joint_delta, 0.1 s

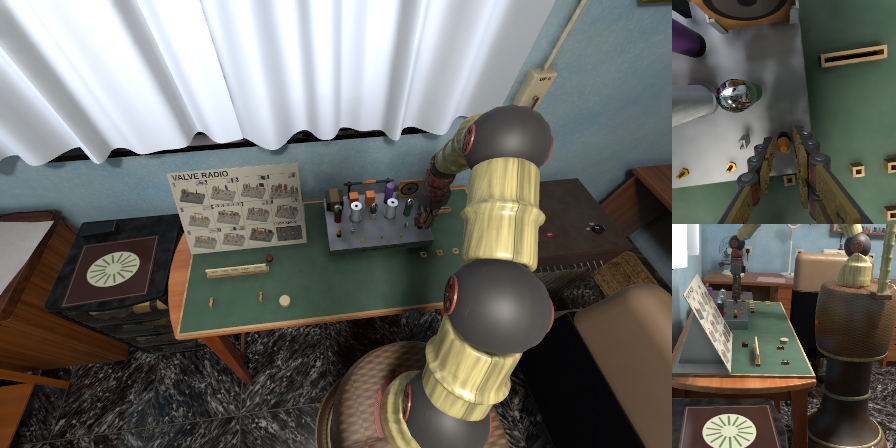R joints 26 28 34 80 0 38 165, 578 -270 98, 0 0 -100, -21 -98 0, 23. Torso joints 263. Base. Camera 49 171 959, 56 -13 -82, -23 -97 0

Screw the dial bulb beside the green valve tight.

R500502500499499501330500 B500500500
